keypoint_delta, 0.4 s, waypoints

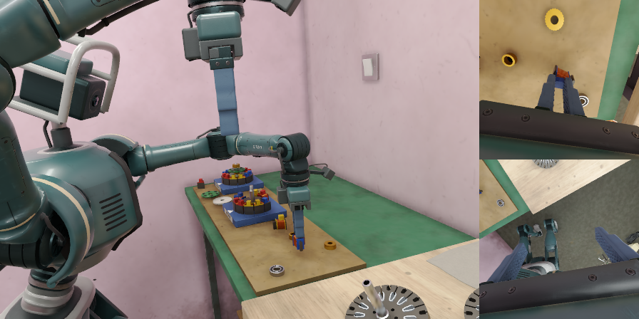R -19 55 470, 0 100 0, 3 0 -100, 110. L 107 386 826, 0 100 0, 2 0 -100, 14. Base. Camera 465, -2 23 97, 100 10 0

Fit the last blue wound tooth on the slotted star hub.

R500500500 L488478569491499515508499483 B500500500
